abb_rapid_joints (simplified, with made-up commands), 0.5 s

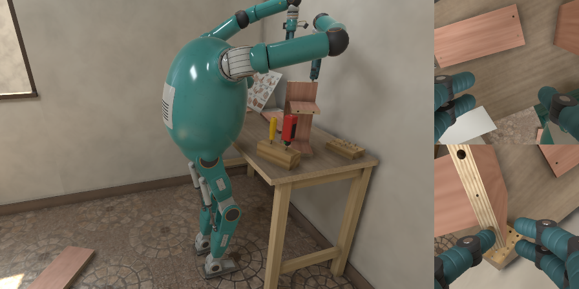R joints 100 52 -65 92 103 -103 20, 462 -130 1107, -1 -1 -100, 73 68 -1, 17, tips 0 -19 146, 12 15 146, -12 15 146. L joints 118 46 -73 78 -67 104 -62, 463 80 1207, 2 0 -100, -54 -84 -1, 57, tips 0 38 145, 12 -37 146, -12 -37 146. Torso joints 486. Base. Camera -466 -1136 1325, 36 84 -41, 92 -39 1
T_ROB_R: MoveAbsJ [100.0,52.3,-64.6,91.8,102.6,-102.6,20.0], v10, fine, tool0;
T_ROB_R: g_MoveTo 16.7;
T_ROB_R: Set_thumb [0.0,-18.9,146.1];
T_ROB_R: Set_index [11.5,14.9,146.3];
T_ROB_R: Set_middle [-11.5,15.0,146.3];
T_ROB_L: MoveAbsJ [118.3,46.1,-73.4,77.8,-66.7,104.4,-61.9], v10, fine, tool0;
T_ROB_L: g_MoveTo 57.3;
T_ROB_L: Set_thumb [0.0,37.9,145.4];
T_ROB_L: Set_index [11.5,-36.6,146.4];
T_ROB_L: Set_middle [-11.5,-36.6,146.4];
Set_torso [485.8];
Set_base [0.0,0.0,0.0];

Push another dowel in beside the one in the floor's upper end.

T_ROB_R: MoveAbsJ [102.0,56.1,-71.1,85.2,103.5,-99.7,24.4], v150, fine, tool0;
T_ROB_R: g_MoveTo 15.5;
T_ROB_R: Set_thumb [0.0,-17.0,145.6];
T_ROB_R: Set_index [11.5,15.4,146.2];
T_ROB_R: Set_middle [-11.5,15.2,146.3];
T_ROB_L: MoveAbsJ [118.8,46.2,-73.2,77.7,-66.7,104.7,-61.8], v10, fine, tool0;
T_ROB_L: g_MoveTo 58.1;
T_ROB_L: Set_thumb [0.0,38.3,145.4];
T_ROB_L: Set_index [11.5,-37.5,146.4];
Set_torso [484.9];
Set_base [0.1,0.1,0.0];
